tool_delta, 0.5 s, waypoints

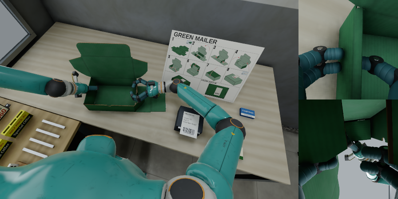R -88 626 389, -97 22 4, -5 -6 -100, 31, tips 0 -23 128, 12 25 130, -12 24 130. L -305 669 419, 25 83 50, 96 -27 -4, 12, tips 0 15 129, 12 -13 129, -12 -16 129. Base. Camera 706, 1 88 47, 100 -1 0

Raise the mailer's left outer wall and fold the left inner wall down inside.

R516500502500498502503t500497501i500499500m500500500 L502501501489500493488t500481485i500510497m500515495 B500500500
